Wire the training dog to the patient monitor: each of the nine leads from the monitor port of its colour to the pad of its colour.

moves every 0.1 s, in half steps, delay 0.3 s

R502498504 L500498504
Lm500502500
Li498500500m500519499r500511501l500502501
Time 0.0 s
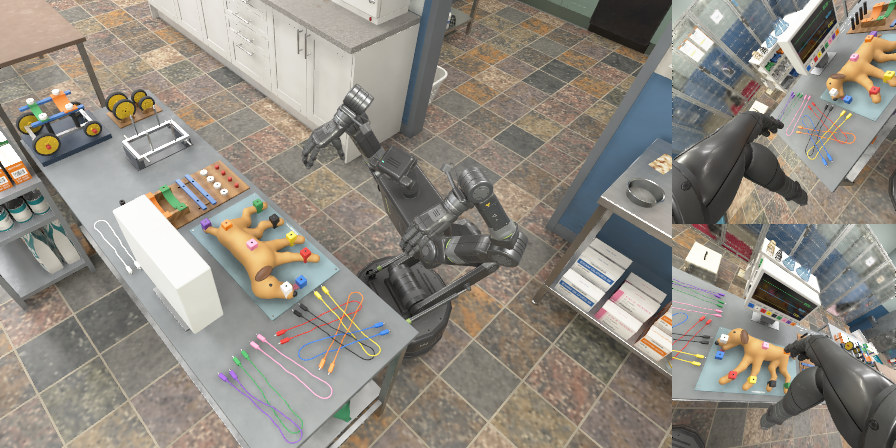C550 R501749524500600500407500463096t515488623i521606624m504606625r487607622l472604602e524756589 L570751449500600501593500537096t515512623i521394624m504394625r487393622l472396602e637766456

Li496500500m500544485r500542494l502524507
R500498502 Li495500500m501554462r502563467l506554496
Lm502539457r503549448l507560468
Li498500500m502516471l505536455
Lm501503489l501509466
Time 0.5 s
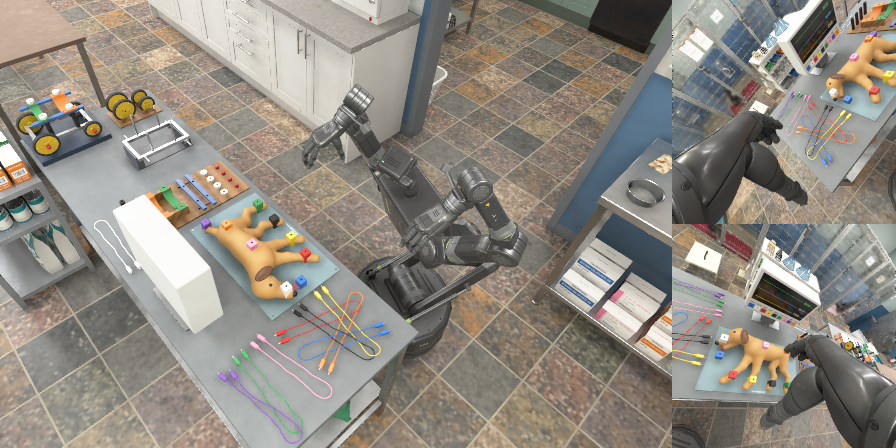C550 R502749524500600500407500463096t515488623i521606624m504606625r487607622l472604602e524756589 L570751449500600501593500537091t515512623i519394624m504418622r487412622l472404606e637766456

Lm500501494l500499485
Lm500500495r500499495
Rm500498500 Ll500500497
Ri498500500m500481499r500489501l500498501
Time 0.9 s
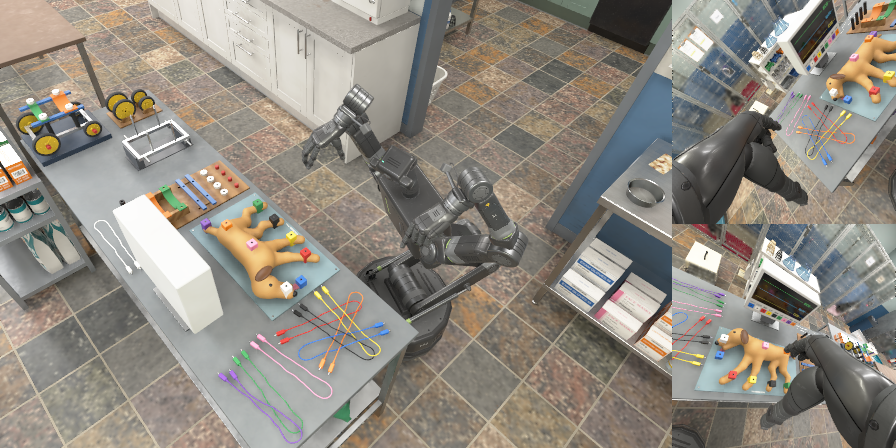C550 R501749524500600500407500463096t515488623i521606624m504606625r487607622l472604602e524756589 L570751449500600501593500537072t515512623i515395624m506456579r490461571l479462563e637766456

Ri496500500m500456485r500458494l502476507
Ri495500500m502446462r502437467l506446496
Rm502461457r503451448l507440467
Ri498500500m502484471l505464455
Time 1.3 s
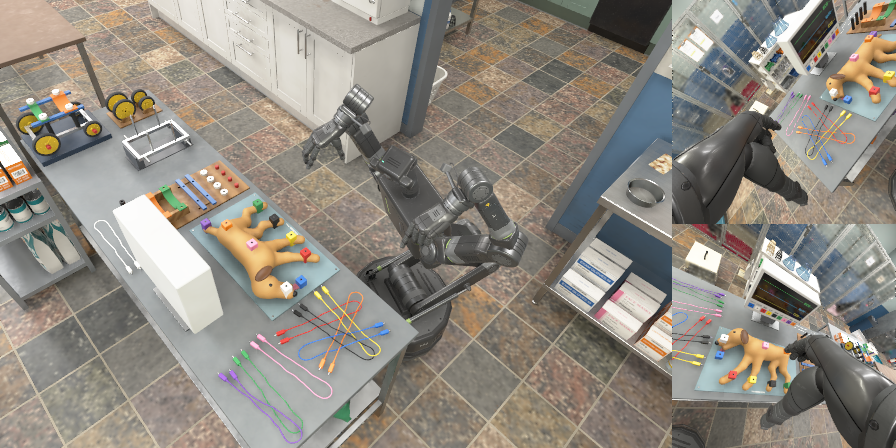C550 R501749524500600500407500463096t515488623i520606624m504592625r487598623l472602604e524756589 L570751449500600501593500537072t515512623i515394624m506456574r490460566l478461560e637766456

Rl501491466
Rm500499494l500501485
Rm500500495r500501495
R504490506 L506490504
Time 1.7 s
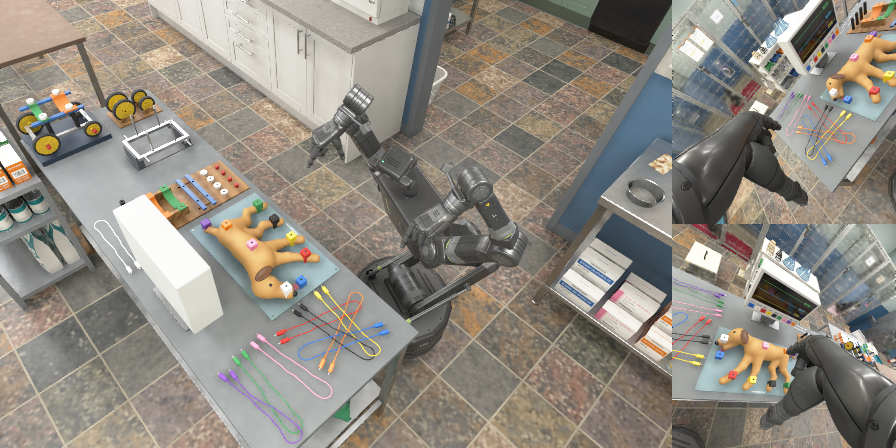C550 R501749524500600500407500463071t515488623i516605624m506544580r490539572l479537569e524756589 L570751449500600501593500537072t515512623i515394624m506456574r490460566l478461559e637766456

R510472507498500502500r500500498e510478501 L510472505498500502500e508480497
R512454507r500500499e512460503 L510454507e514460497
R510444505e510450501 L508446507e516446497
R500454504e504456498 L500454504e510448495
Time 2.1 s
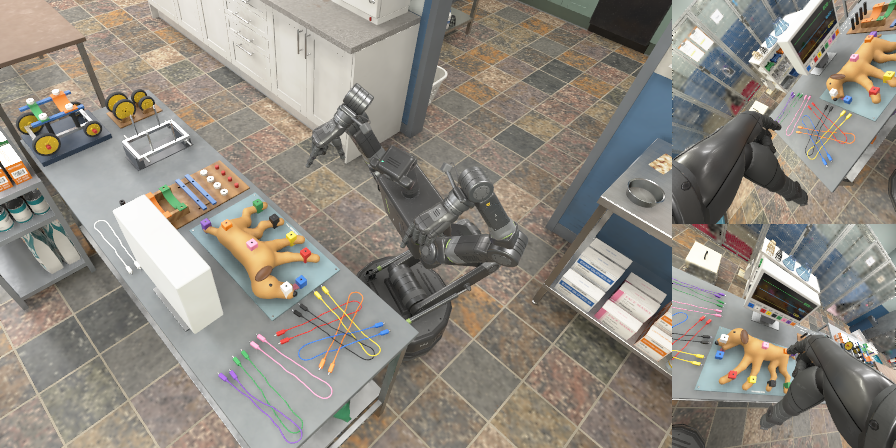C550 R502748524500600500407500463072t515488623i515606624m506543574r490540567l479539560e525756589 L570750449500600501593500537072t515512623i515394624m506456574r490460566l478461559e637765456

R490470499e496464500 L492468499e509456491
R484490497502500498500e492482499 L486486497502500498500e503474492
R488502499 L488498499e498492494
hold
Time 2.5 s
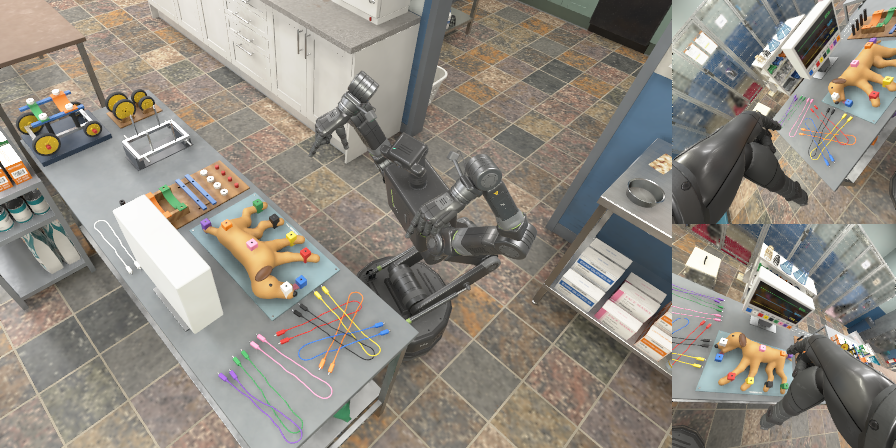C550 R504738525499600499407499463072t515488623i515606624m506543574r490540566l479539560e527747589 L572740449499600500593501537072t515512623i515394624m506456574r490460566l478461559e639756456

L500496502
hold
hold
L500498502
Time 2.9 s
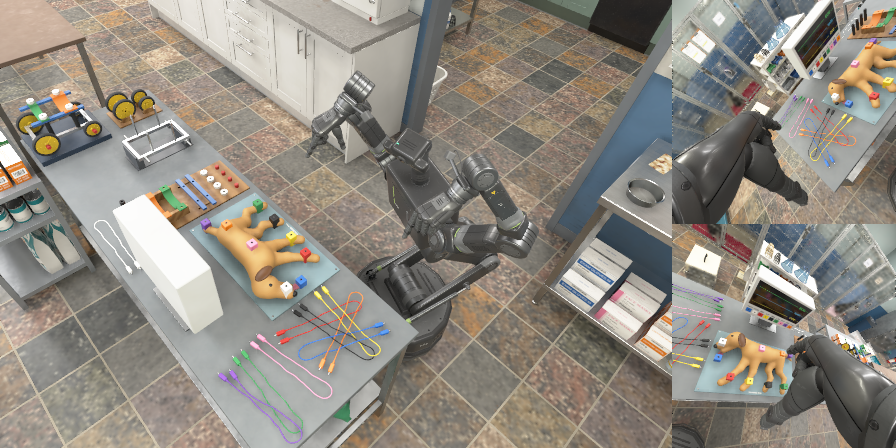C550 R501738524500600500407500463072t515488623i515606624m506543574r490540566l479539560e526745589 L569740449500600501593500537072t515512623i515394624m506456574r490460566l478461559e639753455

L490504497500498502500
L471516486504494506500
L450532471509488509500
L429550456513482513500e496520474
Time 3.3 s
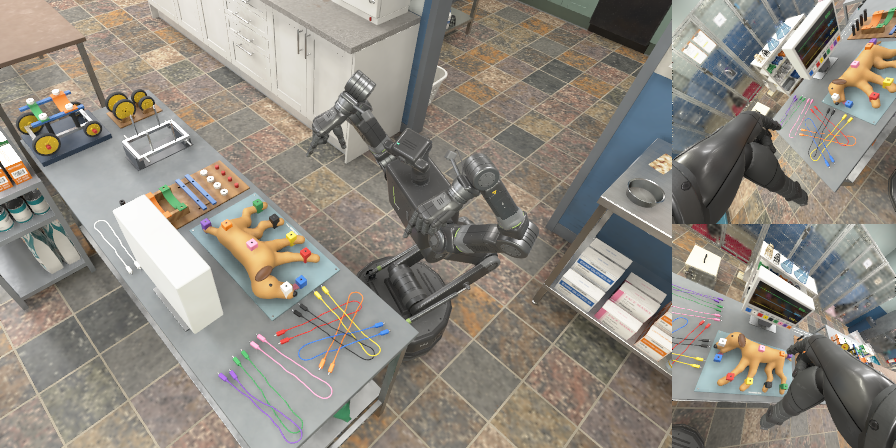C550 R502738524500600500407500463072t515488623i515606624m506543574r490540566l479539560e526745589 L570740449500600501593500537072t515512623i515394624m506456574r490460566l478461559e639753455

L412568448517480517500e498526470
L402586446521480521500e498534462
L395604451526478524500e497542454
L397616459528480524500e497546454
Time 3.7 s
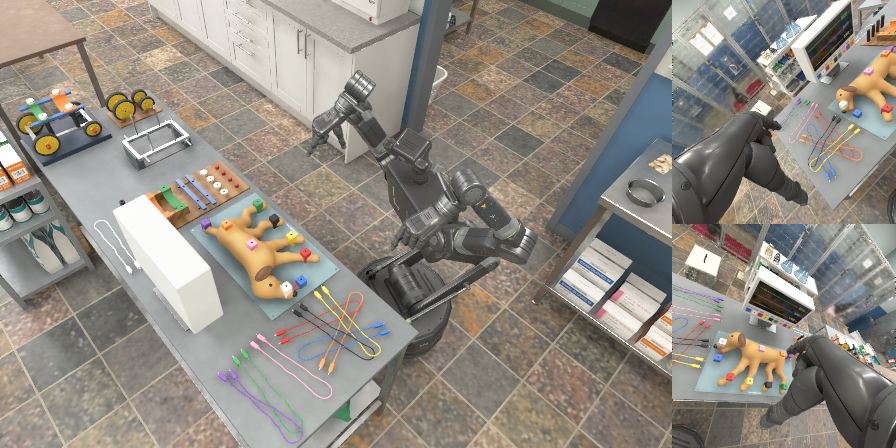C550 R502738524500600500407500463072t515488623i515606624m506543574r490540566l479539560e526745589 L558748442493599507589503545072t515512623i515394624m506456574r490460566l478461559e638755451

L402624472532482524500e495550456
L411626488534486524500e495552458
L424620505536488524500e498550462
L439606516533492522500e500546468
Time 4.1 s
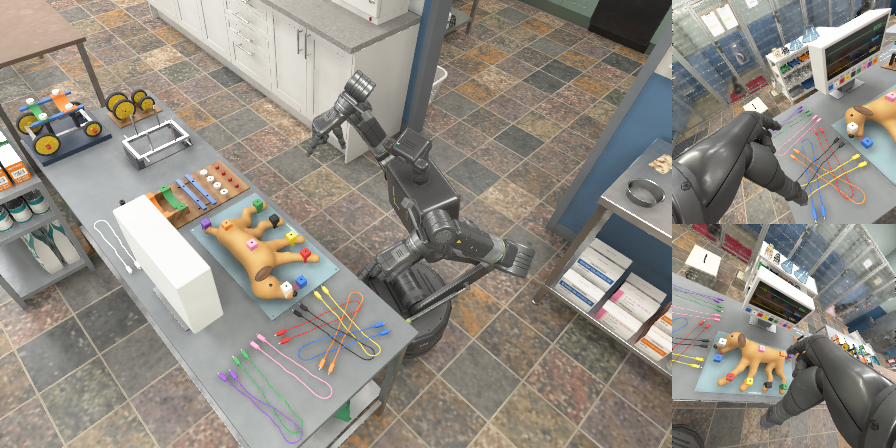C550 R502738524500600500407500463072t515488623i515606624m506543574r490540566l479539560e526745589 L537769433476594522581507558072t515512623i515394624m506456574r490460566l478461559e638762443

L456590525531494518500e498542472
L470570526527496514500e499534480
L481544521519498511500
L491522513510498505500
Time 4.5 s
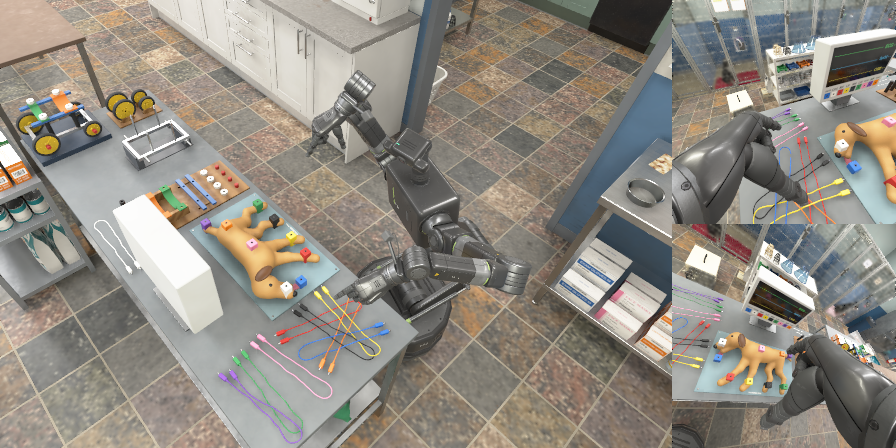C550 R501738524500600500407500463072t515488623i515606624m506543574r490540566l479539560e526745589 L522792434461582541576503565072t515512623i515394624m506456574r490460566l478461559e636772436

hold
hold
hold
hold
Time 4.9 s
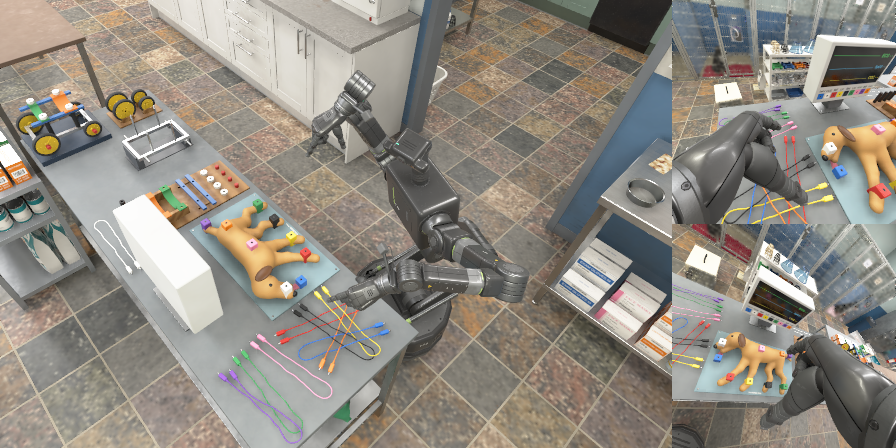C550 R501738524500600500407500463072t515488623i515606624m506543574r490540566l479539560e526745589 L518800437455574550575500567072t515512623i515394624m506456574r490460566l478461559e636777433

hold
L502496504
L502494506
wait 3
L500494504
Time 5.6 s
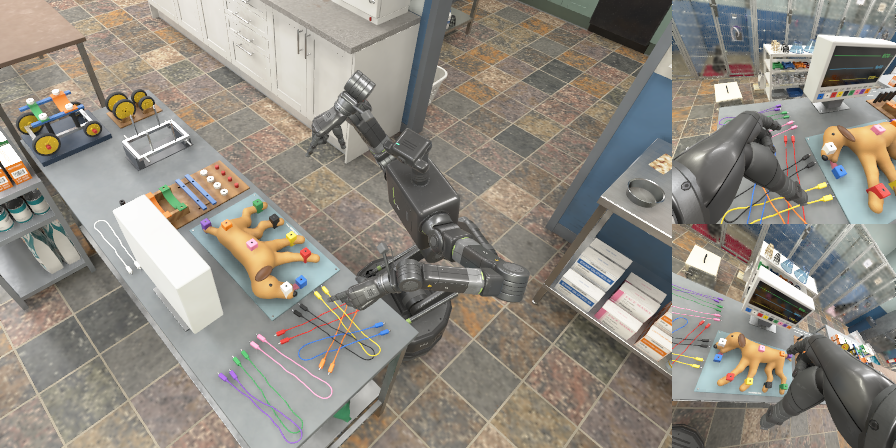C550 R501738524500600500407500463072t515488623i515606624m506543574r490540566l479539560e526745589 L518800437455574550574500567072t515512623i515394624m506456574r490460566l478461559e636777433

L497478512
L488446531
L480418555
L475412572e472436532
L478432568e476452526
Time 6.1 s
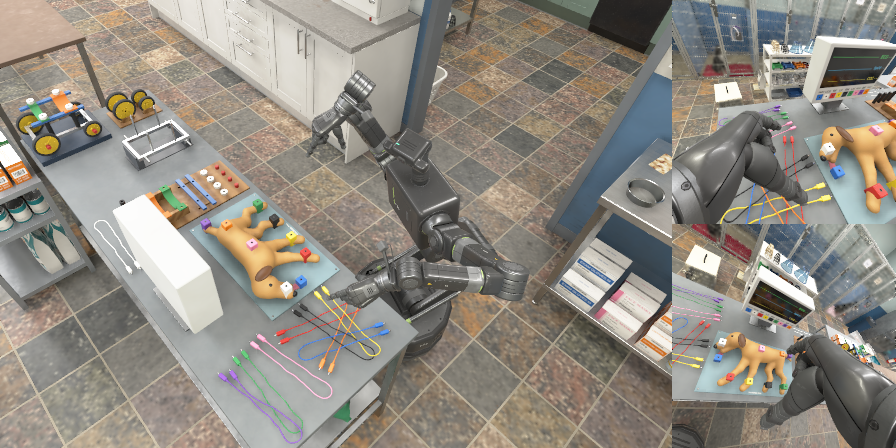C550 R501738524500600500407500463072t515488623i515606624m506543574r490540566l479539560e526745589 L518798439455574550574500567072t515512623i515394624m506456574r490460566l478461559e636776433

L487462541
L497488514
hold
hold
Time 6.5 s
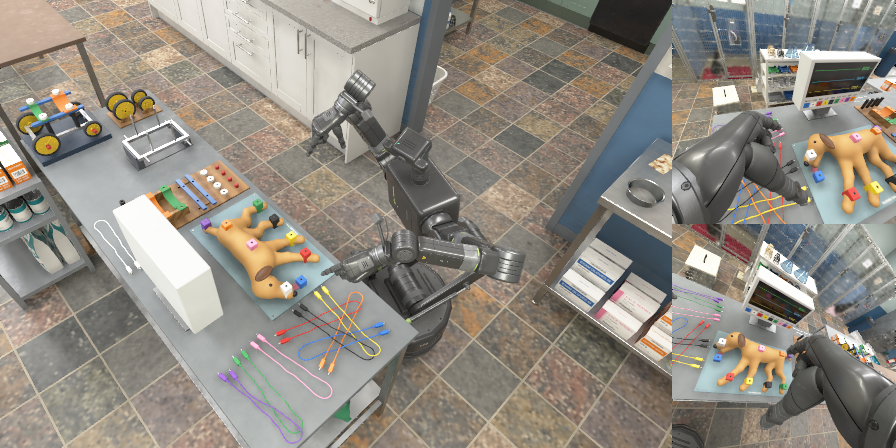C550 R501738525500600500407500463072t515488623i515606624m506543574r490540566l479539560e526744590 L513783451456575550574500567072t515512623i515394624m506456574r490460566l478461559e631764439

hold
hold
hold
L500498504
